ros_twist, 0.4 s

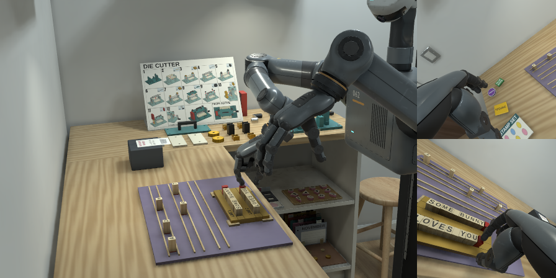R 427 -121 881, 5 1 -100, 94 -34 4, 12, tips 17 26 124, 25 66 124, 6 43 74, -13 40 67. L 501 337 1111, 0 0 -100, -100 0 0, 96, tips 17 13 122, 29 -106 123, 6 -107 125, -18 -107 121. Camera 875 1169 1449, -24 -92 -31, -96 26 -4

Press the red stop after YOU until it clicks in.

right_twist: {linear: {x: 0.032, y: 0.000, z: 0.049}, angular: {x: 0.00, y: 0.00, z: 0.00}}
right_gripper: {position: 0.013}
right_thumb: {thumb_x: 0.000, thumb_y: 0.000, thumb_z: 0.000}
right_index: {index_x: 0.000, index_y: 0.000, index_z: 0.000}
right_middle: {middle_x: 0.000, middle_y: 0.000, middle_z: 0.000}
right_ring: {ring_x: 0.000, ring_y: 0.000, ring_z: 0.000}
left_twist: {linear: {x: -0.001, y: 0.000, z: 0.000}, angular: {x: 0.00, y: 0.00, z: 0.00}}
left_gripper: {position: 0.096}
left_thumb: {thumb_x: 0.000, thumb_y: 0.000, thumb_z: 0.000}
left_index: {index_x: 0.000, index_y: 0.000, index_z: 0.000}
left_middle: {middle_x: 0.000, middle_y: 0.000, middle_z: 0.000}
left_ring: {ring_x: 0.000, ring_y: 0.000, ring_z: 0.000}
